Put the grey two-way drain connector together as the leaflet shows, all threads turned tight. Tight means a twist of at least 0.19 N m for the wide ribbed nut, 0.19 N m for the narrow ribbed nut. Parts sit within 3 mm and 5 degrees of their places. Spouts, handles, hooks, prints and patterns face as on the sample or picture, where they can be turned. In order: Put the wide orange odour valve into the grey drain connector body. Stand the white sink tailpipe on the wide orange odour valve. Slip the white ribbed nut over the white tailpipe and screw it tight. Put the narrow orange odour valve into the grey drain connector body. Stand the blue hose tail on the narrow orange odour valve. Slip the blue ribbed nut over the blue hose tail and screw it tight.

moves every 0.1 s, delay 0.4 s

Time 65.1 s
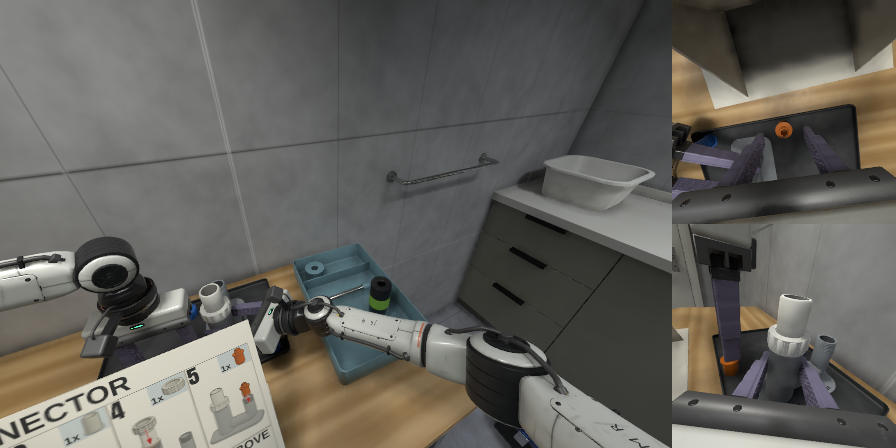C532 R431623339406531517517500598051e554580288 L422623313500600500408500460071e372539260

L500513500
L500515500
L500513501
L500508500
L500503500
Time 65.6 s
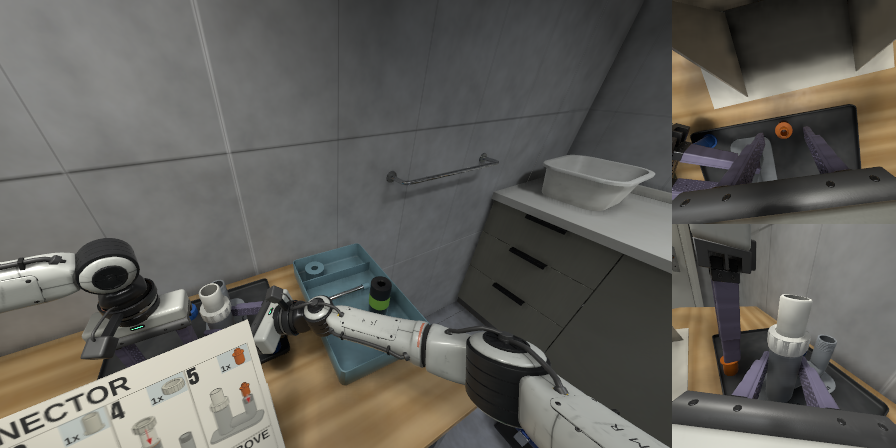C532 R431623339406531517517500598051e554580288 L422625313500600500408500460071e372540260

hold
hold
hold
hold
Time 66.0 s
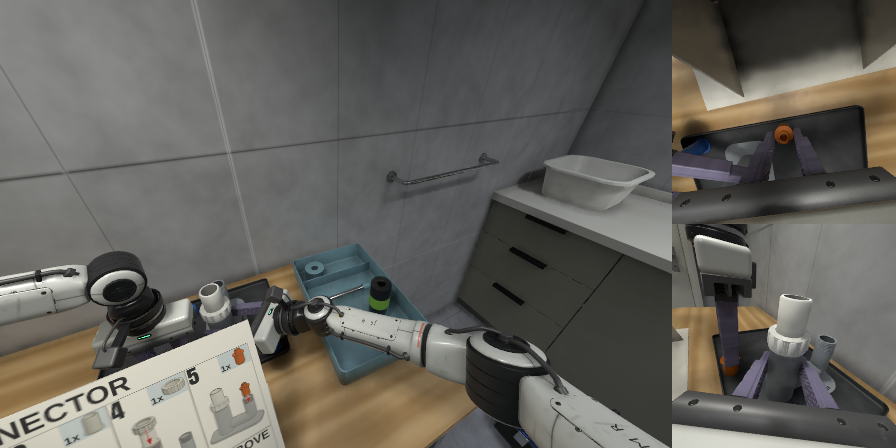C532 R431623339406531517518500598051e554580288 L422630313500600500408500460035e372541261

L500500500500500499478
hold
hold
hold
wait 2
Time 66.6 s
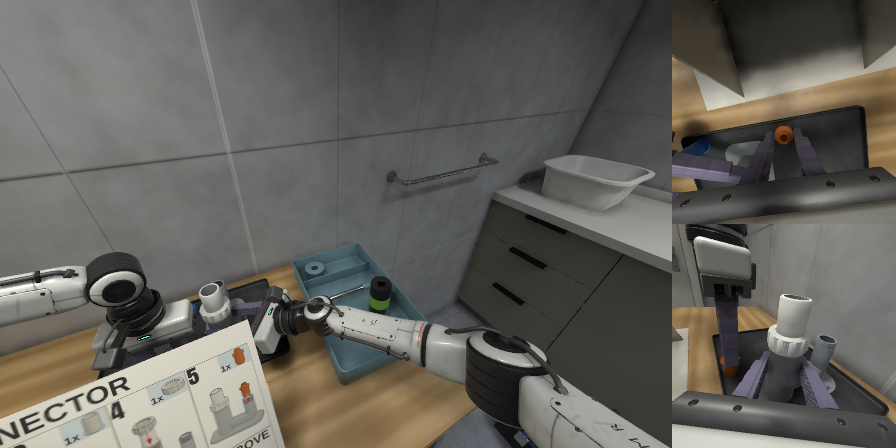C532 R431623339406531517517500598051e554580288 L422630313501600500408501460035e372541261

L500496500500498501500
L500490500500495501500
L501480501500492500500
L500467501500490500500
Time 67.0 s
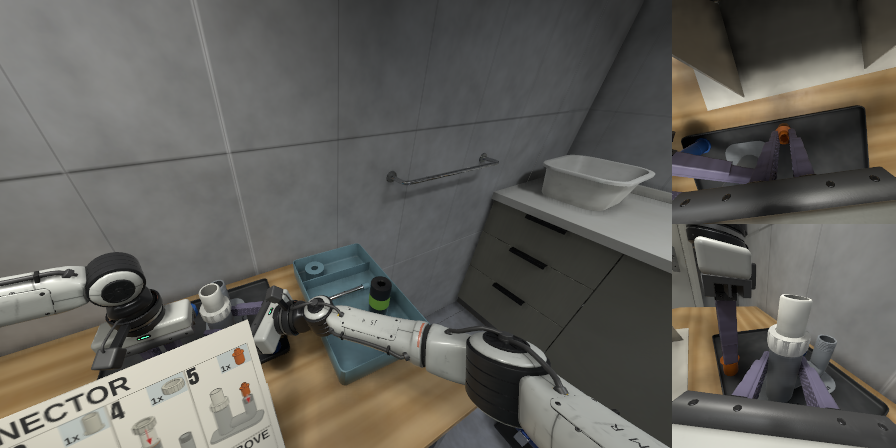C532 R431623339406531517517500598051e554580288 L422630313501600500408501460018e372541261

L500457503500489500500
L500451505499488500500e501484500
L500449508499488500500e504481504
L501449511500489500500e505481505
